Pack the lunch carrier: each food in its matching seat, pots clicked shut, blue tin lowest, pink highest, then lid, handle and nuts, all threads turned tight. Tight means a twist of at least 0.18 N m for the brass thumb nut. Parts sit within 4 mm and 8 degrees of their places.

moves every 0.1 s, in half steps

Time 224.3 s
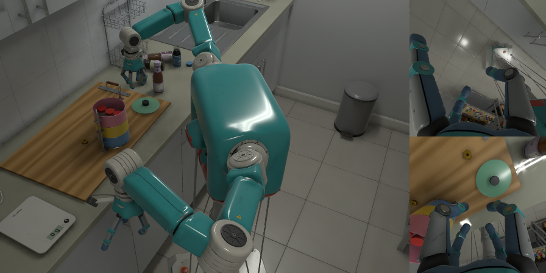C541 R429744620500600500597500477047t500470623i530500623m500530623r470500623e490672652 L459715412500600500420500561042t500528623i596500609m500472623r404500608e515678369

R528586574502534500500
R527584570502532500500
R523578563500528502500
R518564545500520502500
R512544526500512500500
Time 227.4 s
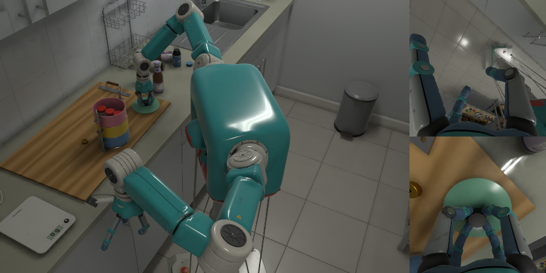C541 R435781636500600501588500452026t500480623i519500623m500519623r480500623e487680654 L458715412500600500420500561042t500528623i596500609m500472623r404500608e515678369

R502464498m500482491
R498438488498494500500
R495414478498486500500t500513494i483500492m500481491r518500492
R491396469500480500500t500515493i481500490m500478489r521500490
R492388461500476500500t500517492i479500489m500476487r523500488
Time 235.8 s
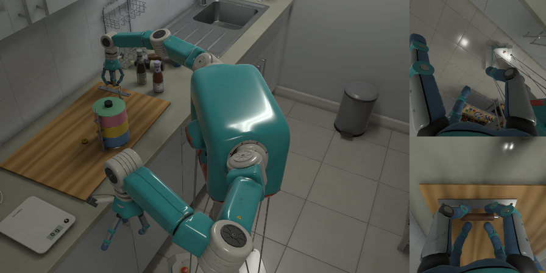C541 R392774665495599487538490408035t500476623i525500623m500525623r476500623e459706641 L459715412500600500420500561042t500528623i596500609m500472623r404500608e515678369

Rt500505500i496500500m500496500r505500500
R502498500t500505500i496500500m500496500r505500500
Rt500505500i496500500m500496500r505500500
Rt500505500i496500500m500496500r505500500
Rt500505500i496500500m500496500r505500500
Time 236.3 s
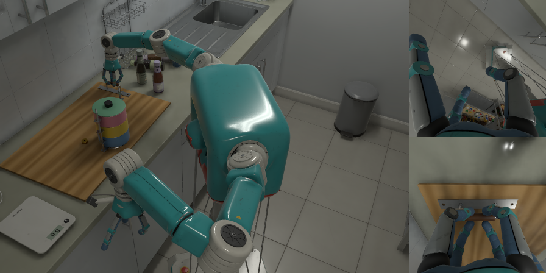C541 R392774665495599487538490408022t500483624i518500623m500519623r482500624e459706641 L458715412500600500420500561042t500528623i596500609m500472623r404500608e515678369

Rt500500499i496500500m500496500r500500499
Rt500499499i495500500m500495500r499500499
Rt500501499i499500500m500499500r502500499
Rt500509497i492500496m500492496r512500496
Rt500516493i483500490m500483490r521500490
R502496500t500518490i477500485m500477485r525500485
R502482500i479500487m500479487
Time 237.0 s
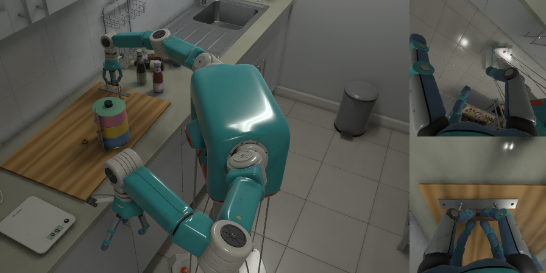C541 R392774665495599487538490408016t500486623i514500622m500515622r485500623e459706641 L458715412500600500420500561042t500528623i596500609m500472623r404500608e515678369

R502464498500502500500t500516491r523500486
R502442479500512500500
R503426454500526502500
R506418429500540502500e549432530
R508418412498550500500e541436522
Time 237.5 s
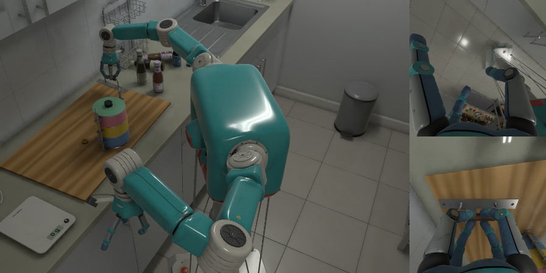C541 R392759657492599489521491403015t500486622i514500622m500515622r485500623e467695647 L458715412500600500420500561042t500528623i596500609m500472623r404500608e515678369

R508420402498554500500e529442512
R506422401500554500500e522458506
R506422403500554500500e510468500
R504422403498556500500
R502420403498556500500
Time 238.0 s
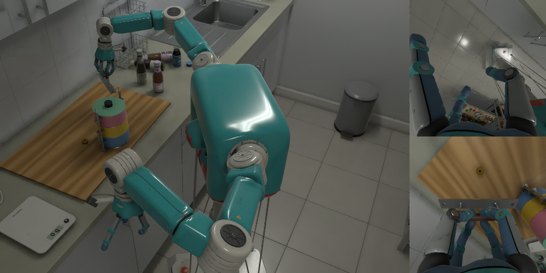C541 R393739631487599494472491405015t500486622i514500622m500515622r485500623e471683648 L459715412500600500420500561042t500528623i596500609m500472623r404500608e515678369

R502422402498554500500
R502424402500554500500
R505430399500554500500
R512444393498556500500
R519456388498556500500e453488463
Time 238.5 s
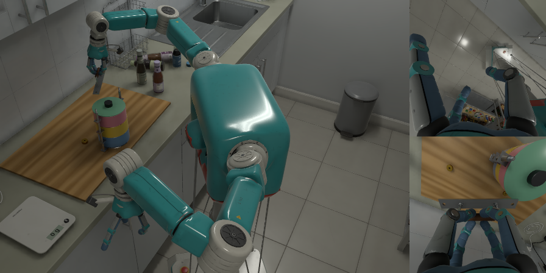C541 R394720603486599500430490430015t500486622i514500622m500515622r485500623e462681642 L458715412500600500420500561042t500528623i596500609m500472623r404500608e515678369

R527474388498554500500e453492461
R533488395498548500500e454492458
R528496419500538500500
R519496447500526500500
R511498475498514500500
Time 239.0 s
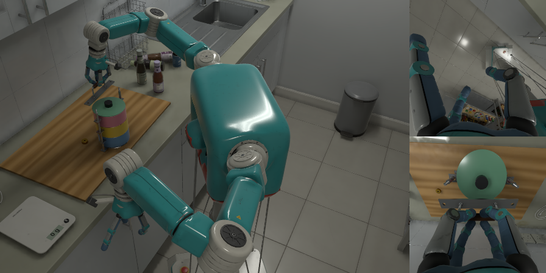C541 R401717580487599506408490461015t500486622i514500622m500515622r485500623e452679633 L458716412500600500420500561042t500528623i596500609m500472623r404500608e515678369

R505498493 L502496502
hold
hold
R502496500
hold
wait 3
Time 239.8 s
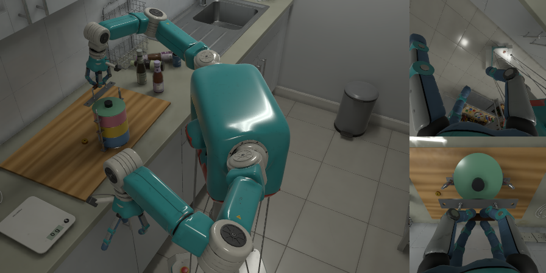C541 R401717578487599505408490463015t500486622i514500622m500515622r485500623e451679632 L458715412500600500420500561042t500528623i596500609m500472623r404500608e515678369

R517498492502500500500
R532500485
R537502484502500500500
R534504487502500500500
R523508491
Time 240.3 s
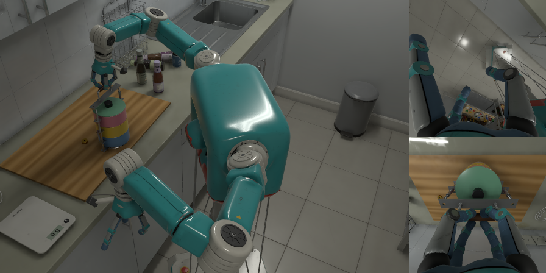C541 R408718575487599507408491463015t500486622i514500622m500515622r485500623e452679633 L459715412500600500420500561042t500528623i596500609m500472623r404500608e515678369

R509510496
R502512500
R500510500
hold
hold
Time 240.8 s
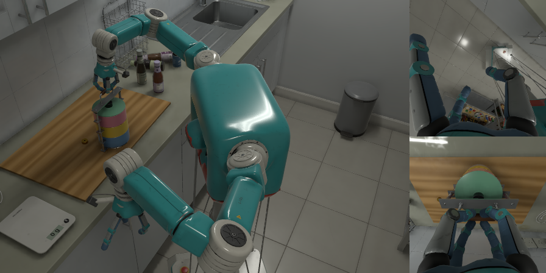C541 R409721575487599507408491463015t500486622i514500622m500515622r485500622e452680633 L458715412500600500420500561042t500528623i596500609m500472623r404500608e515678369

R502498500
hold
R502498500
R502508500
R502518500t500512494i484499491m499484491r518499490
R502514500t500504498i494500497m500494497r506500497
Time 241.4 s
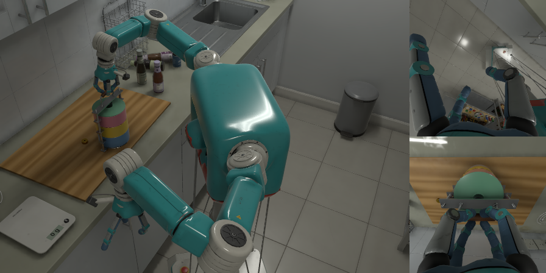C541 R409724575487599507407491463016t500486623i514500622m500515622r485500623e452681633 L458715412500600500420500561042t500528623i596500609m500472623r404500608e515678369

R502504500500500500500t500499500i501500500m500501500r499500500
Rt500498500i502500500m500502500r498500500
Rt500497500i503500500m500503500r497500500
Rt500496500i504500500m500504500r496500500
Rt500489500i512500501m500512501r489500500
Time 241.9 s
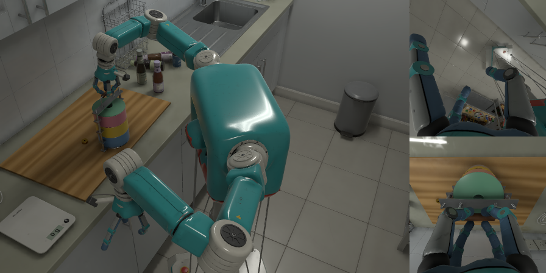C541 R409725575487599507407491463025t500481623i518500622m500519622r481500623e452681633 L458715412500600500420500561042t500528623i596500609m500472623r404500608e515678369

Rt500490500i512500501m500513501r489500500
Ri508500501m500507501r493500500
Rt500498500i503500500r498500500
R500486500m500499500
R500464502
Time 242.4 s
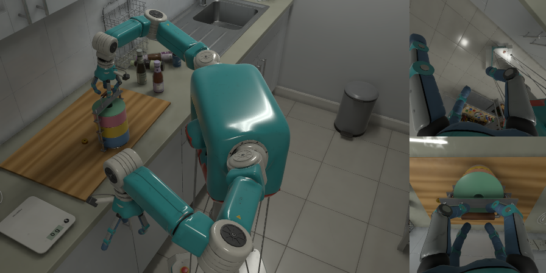C541 R409723575488599507407491463042t500473623i528500623m500528623r473500623e452681633 L458715412500600500420500561042t500528623i596500609m500472623r404500608e515678369

R493454514t500502499i498500499m500497499r502500499
R481458537499498496500t500507498i490500497m500489497r510500497
R472480559497496495500t500503499i496500499m500496499r504500499
R467508578497494495500t500508497i489500496m500489496r511500496
R476538589497494495500t500497502i504500502m500504502r496500502
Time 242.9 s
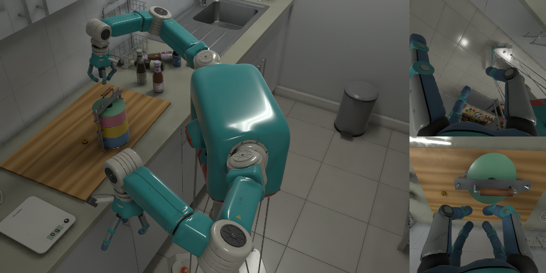C541 R402719589491599505409494460026t500480621i519500620m500519620r481500620e456679637 L458715412500600500420500561042t500528623i596500609m500472623r404500608e515678369

R490566590497494495500t500496502
R502584589499494494500
R508592586499492494500
R512594585499492494500
R512592585497492496500
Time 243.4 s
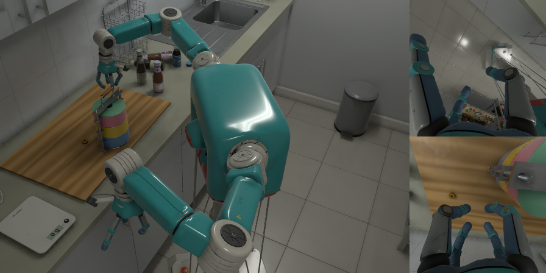C541 R403743612496600502411498454037t500474623i525500623m500525623r475500623e467684646 L458715412500600500420500561042t500528623i596500609m500472623r404500608e515678369

R510590586497494496500
R508590586499494496500e517510511
R506588585499492496500
R505586583499492496500
R508578566500494498500
